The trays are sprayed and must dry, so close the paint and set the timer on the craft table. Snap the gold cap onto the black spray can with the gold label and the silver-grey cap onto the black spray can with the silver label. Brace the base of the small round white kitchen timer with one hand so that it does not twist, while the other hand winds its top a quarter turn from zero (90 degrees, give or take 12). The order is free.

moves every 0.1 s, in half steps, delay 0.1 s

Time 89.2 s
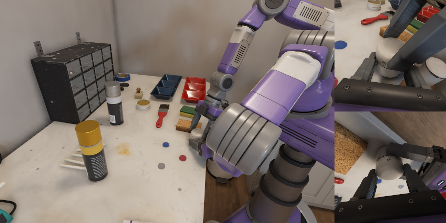C531 R535619406467591476559500420061e588500436 L535628408462537585591500541061e534550314

hold
R500498500500500500515 L501500498500500500521
hold
hold
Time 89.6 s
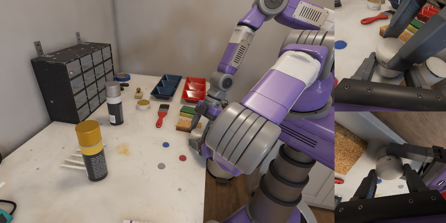C531 R535619406467591476559500420061e588501437 L535628408463537585591500540061e533550314

L500500500
hold
hold
hold
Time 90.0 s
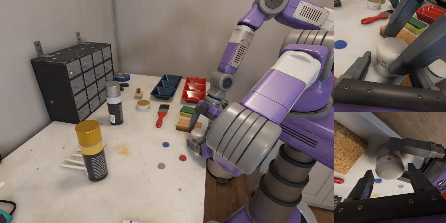C531 R535619407467591476559500420076e588500437 L535628408462537585591500540082e533550314

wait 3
R505488504 L504494491
R515464510 L510484474
R524436516 L520472456
R527414519 L525460443
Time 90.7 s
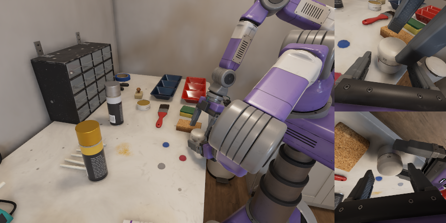C531 R537614408467591476559500419076e589497438 L537625404462538585591500540082e534548312

R527404519 L526450441
R527402519 L524442445
R522412515 L521446454e523434475
R515428510 L516454466e512444487
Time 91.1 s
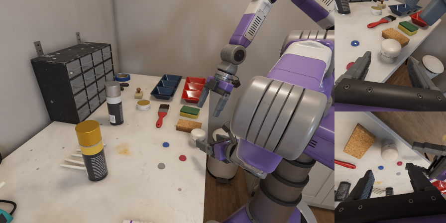C531 R543593412467591476559500419076e601480443 L543614391462538585591500541082e538534305

R509452506 L509470478e495464502
R503480503e516492513 Le494484504
L498498499
hold
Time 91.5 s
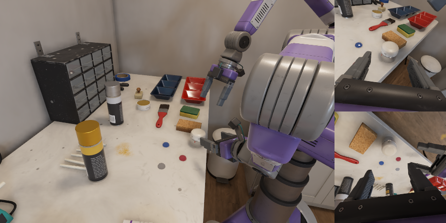C531 R545584414467591476559500420076e608473447 L544609387462538585591500540082e539525304

hold
hold
hold
hold
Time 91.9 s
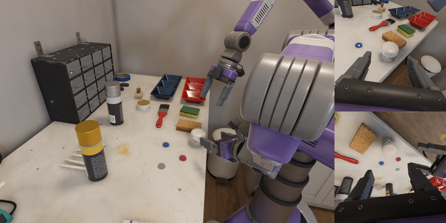C531 R545584413467591476559500420076e608473447 L544608387462538585591500540082e539525304

hold
hold
hold
hold
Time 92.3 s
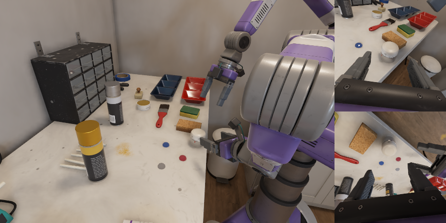C531 R545584414467591476559500420076e608473447 L544609387462537585591500540082e539525304

hold
hold
hold
hold
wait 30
done
